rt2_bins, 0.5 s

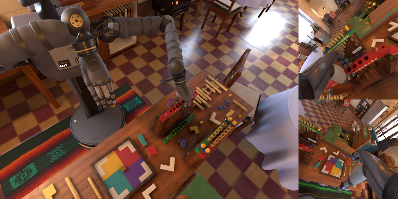R 435 79 1265, 0 0 -100, 100 0 0, 96, tips 15 -12 123, 21 106 124, 4 106 125, -13 107 122, -28 104 102. L 509 434 998, 1 0 -100, -98 -18 -1, 21, tips 15 -29 124, 24 -65 125, 6 -65 125, -10 -42 56, -22 -42 51. Base. Camera 777 20 1730, -43 32 -84, 49 87 8

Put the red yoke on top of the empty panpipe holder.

0 128 128 128 128 128 128 0 128 128 128 128 128 128 128 128 128 128 128 128 128 128 128 128 128 121 128 128 128 247 127 135 131 128 125 129 128 125 130 128 128 128 128 128 128 128 128 128
